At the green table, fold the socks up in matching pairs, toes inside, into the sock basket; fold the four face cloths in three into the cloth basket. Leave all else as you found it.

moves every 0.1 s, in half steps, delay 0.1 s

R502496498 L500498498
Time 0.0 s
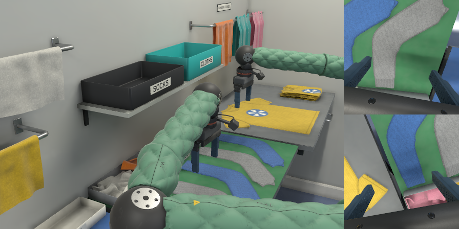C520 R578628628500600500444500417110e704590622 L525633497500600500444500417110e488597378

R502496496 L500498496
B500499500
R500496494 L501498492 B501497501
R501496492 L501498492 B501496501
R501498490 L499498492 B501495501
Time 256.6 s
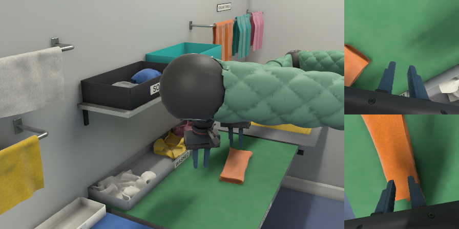C520 R562652569505600498406505535024e646587661 L522645514497599512402500481024e512540391

R503496462503498508500e475504488 L475486468504474506500
R502498476502500506500e481500492 L484490481502482504500
hold
R504500502
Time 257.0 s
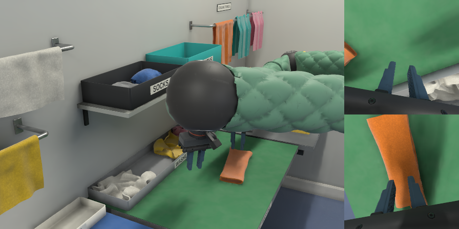C520 R562651561500600501406500534024e642587659 L516642508491598515407497464024e515541383

hold
hold
hold
R504496500 L504496500
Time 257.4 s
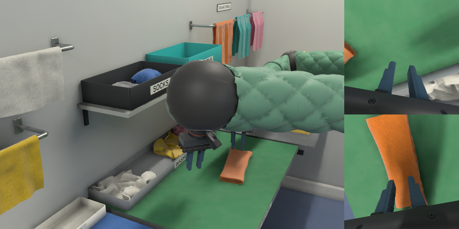C520 R562652562500600500406500534024e642587659 L516643508491598515407497463024e515541383

R504496502
hold
L502496502
hold
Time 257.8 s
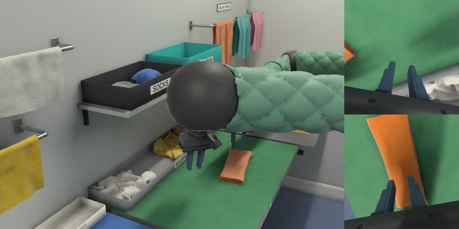C520 R562651562500600500406500534024e642587659 L516642508491598515407497463024e515541383

hold
R502502500500500500540
R502508498500500500540
R500510498500500500540
R500510498500500500540
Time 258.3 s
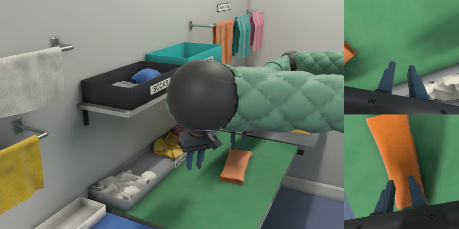C520 R562653561500600500406500534036e642587659 L516642508491598515407497463024e515541383

R500510498500500500540
R500510498500500502536
R500510498
R502514498
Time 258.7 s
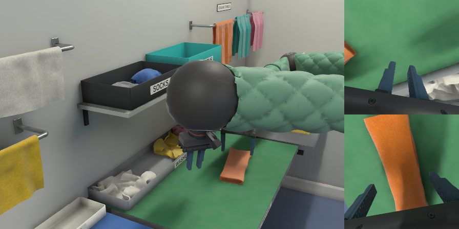C520 R562655561500600501406500534103e641589658 L516642508491598515407497463024e515541383

R502516500
R502518500
R502522500
R502524500
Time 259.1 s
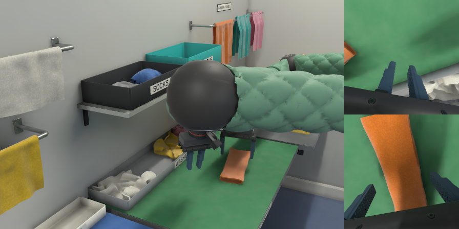C520 R562659561500600501406499534103e641591658 L516642508491598515407497463024e515541383

R502526502
R502528502e496512494
R502530500
R502526500
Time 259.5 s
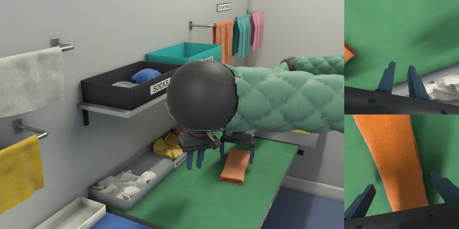C520 R562665561500600501406499534103e641594657 L516642508491598515407497463024e515541383

R504522500
R502514502
R502512502
R502510502
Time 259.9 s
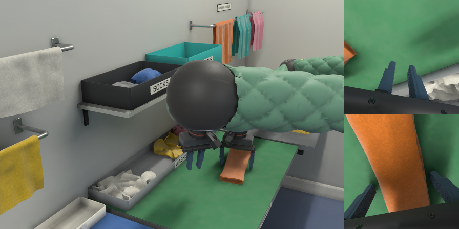C520 R562670561500600501406499534103e641596656 L516642508491598515407497463024e515541383

R504506500
hold
hold
R502504500500500500496
hold
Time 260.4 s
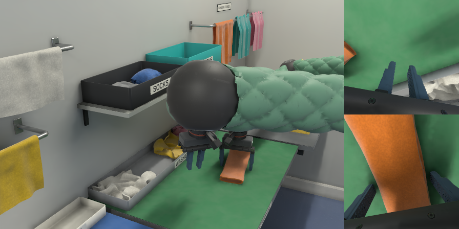C520 R562671561500600500406500534103e641597656 L516642508491598515407497463024e515541383

hold
R504502500500500500496
hold
R502504500500500502496
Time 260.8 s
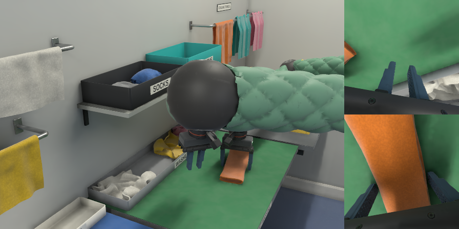C520 R562671561500600500406500534095e641597656 L516642508491598515407497463024e515541383

hold
R502504500500500502496
hold
R502502500500500500496
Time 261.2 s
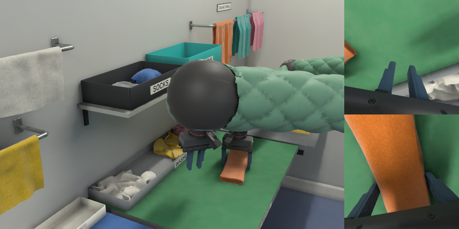C520 R562671561500600500406500534086e641597656 L516642508491598515407497463024e515541383

hold
R502504500500500502496
hold
R502504500500500500496
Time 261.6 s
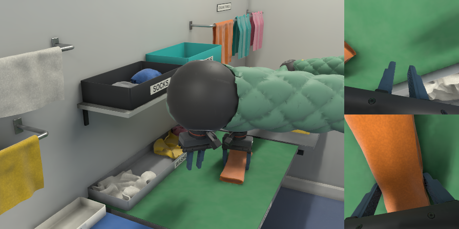C520 R562671561500600500406500534078e641597656 L516642508491598515407497463024e515541383

hold
R502504502500500502496
hold
R504502500502500500496
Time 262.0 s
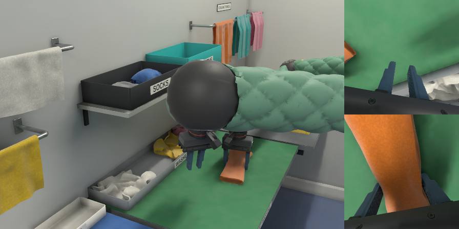C520 R561671561500600500406500534070e641597656 L516642508491598515407497463024e515541383

hold
R502504500500500502496
hold
R502504500500500500497
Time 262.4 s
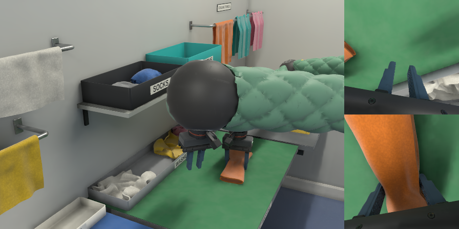C520 R562671561500600501406500534062e641597656 L516642508491598515407497463024e515541383

hold
hold
hold
hold
R502504500500500502497
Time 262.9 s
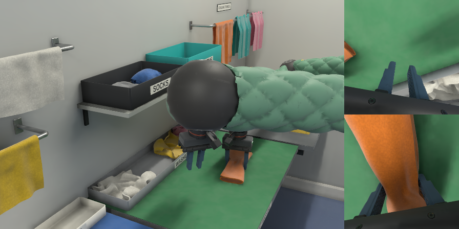C520 R562671561500600500406500534059e641597656 L516642508491598515407497463024e515541383

hold
R502504500500500500497
hold
R502504502500500502497
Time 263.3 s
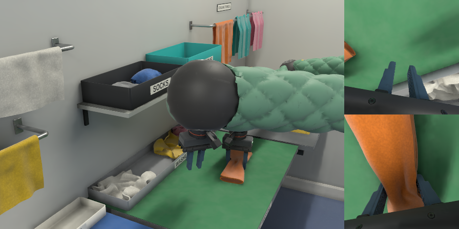C520 R562671561500600500406500534053e641597656 L516642508491598515407497463024e515541383

hold
R502504502500500500497
hold
R502502502500500502497
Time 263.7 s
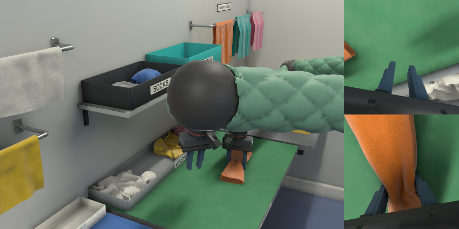C520 R562671561500600500406500534047e642597656 L516642508491598515407497463024e515541383

hold
R502504500502500500497
hold
R500504500500500502497
